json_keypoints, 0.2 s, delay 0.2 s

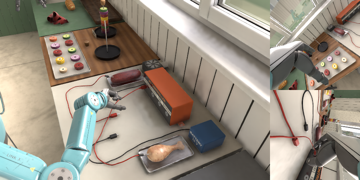R 638 -96 64, 78 -7 -62, 9 100 0, 29, tips 16 16 124, 15 77 125, 6 43 74. L 398 404 336, 0 0 -100, -100 0 0, 96, tips 15 12 123, 21 -106 124, 4 -106 125. Base. Camera 410 -749 731, 31 69 -65, 91 -41 0
{"right": {"points": [544.8, -87.9, 138.3, 636.0, -120.7, 63.5, 640.4, -71.9, 63.5], "thumb": [15.6, 16.1, 123.9], "index": [15.4, 77.0, 125.4], "middle": [6.5, 43.2, 74.1]}, "left": {"points": [397.7, 404.6, 456.0, 339.7, 404.4, 336.0, 455.7, 404.4, 336.0], "thumb": [15.1, 12.0, 123.1], "index": [21.2, -105.6, 124.2], "middle": [4.1, -106.2, 125.3]}, "base": [0.0, 0.0, 0.000]}

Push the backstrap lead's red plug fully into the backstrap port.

{"right": {"points": [521.0, -92.6, 116.8, 611.9, -126.4, 41.9, 616.8, -77.3, 42.0], "thumb": [15.7, 16.1, 123.9], "index": [15.4, 76.9, 125.5], "middle": [6.5, 43.5, 73.5]}, "left": {"points": [397.7, 404.7, 456.0, 339.8, 404.7, 336.0, 455.8, 404.8, 336.1]}, "base": [0.1, -0.2, 0.000]}
